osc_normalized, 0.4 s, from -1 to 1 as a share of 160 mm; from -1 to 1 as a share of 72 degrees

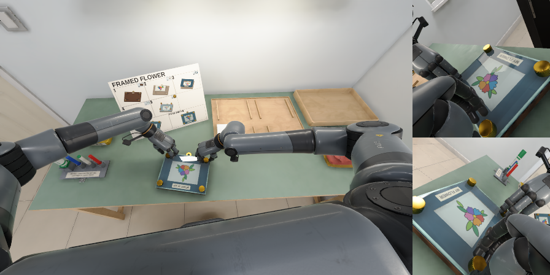R 426 -60 800, 0 0 -100, 15 99 0, 16, tips 17 30 123, 25 63 125, 6 61 124, -14 43 56. L 480 119 809, 0 0 -100, 49 87 0, 33, tips 17 -21 124, 26 -71 125, 6 -70 124, -13 -40 66. Base. Head -9 57. Camera 119 -11 1469, 54 -8 -84, -16 -99 0

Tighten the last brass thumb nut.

[0.000, 0.000, 0.000, 0.000, 0.000, 0.000, 0.98, -0.006, -0.003, 0.000, 0.000, 0.000, 0.000, 0.000, 0.000, 0.000, 0.000, 0.000, 0.000, -0.015, 0.004, -0.012, 0.001, 0.002, 0.328, 0.37, 0.000, -0.019, 0.001, 0.000, 0.000, 0.000, 0.000, 0.000, 0.000, 0.000, 0.000, 0.000, 0.000, 0.000, 0.000, 0.000, 0.000]
